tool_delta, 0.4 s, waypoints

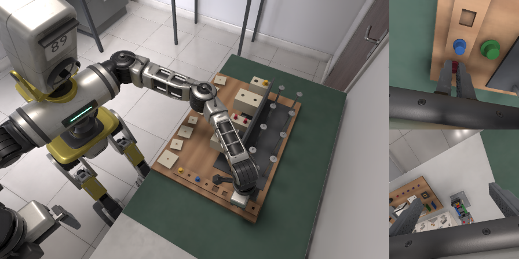R -278 507 66, 0 100 0, 67 0 74, 110. L 171 831 255, 15 99 -8, 48 0 88, 9. Base. Camera 877, 0 83 55, 100 0 0

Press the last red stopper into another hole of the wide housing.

R500500500 L505514457500500500491 B500500500
